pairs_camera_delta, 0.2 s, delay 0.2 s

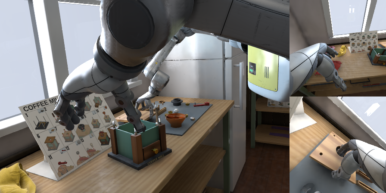R 0 109 1423, 9 97 23, -87 -4 49, 56, tips 13 15 134, 25 87 135, 7 87 135, -11 44 67. L -65 37 446, 15 71 68, 95 9 -31, 104, tips 9 10 133, 25 -112 135, 6 -113 135, -11 -113 131. Base. Camera 473, -8 -97 -23

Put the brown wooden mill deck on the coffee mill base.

R: position x=-5 y=-68 z=-57 rotation rx=+0.3 ry=+1.4 rz=+0.6 grip=-15 thumb thumb_x=+4 thumb_y=+43 thumb_z=-13 index index_x=-2 index_y=-23 index_z=-4 middle middle_x=-1 middle_y=-22 middle_z=-6 ring ring_x=+0 ring_y=+1 ring_z=-5 | L: position x=+1 y=-1 z=+0 rotation rx=+0.0 ry=+0.0 rz=+0.1 | base forward=+0 left=+0 turn_left=+0.0
